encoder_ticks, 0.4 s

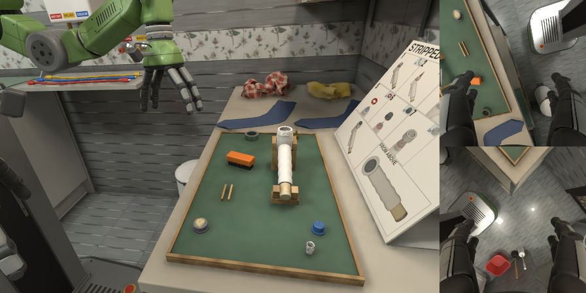R joints 6 -47 89 78 122 151 154, 407 -211 166, 11 6 -99, 76 -65 5, 126, tips 18 -74 147, 18 74 147, -18 74 147, -18 -74 147. L joints 5 -42 92 68 123 155 96, 419 196 166, 5 -13 -99, -96 27 -8, 126, tips 18 74 147, 18 -74 147, -18 -74 147, -18 74 147. Torso joints 745. Base. Camera 710 -333 360, -27 84 -47, 96 27 -7
2113,1514,3057,2937,3438,3762,3801,126,18,-74,147,18,74,147,-18,74,147,-18,-74,147,2108,1573,3092,2820,3443,3811,3144,126,18,74,147,18,-74,147,-18,-74,147,-18,74,147,745,0,0,2048

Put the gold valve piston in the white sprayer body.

2113,1491,3062,2959,3436,3764,3800,126,18,-74,147,18,74,147,-18,74,147,-18,-74,147,2112,1549,3100,2840,3442,3813,3139,126,18,74,147,18,-74,147,-18,-74,147,-18,74,147,745,61,-7,1966
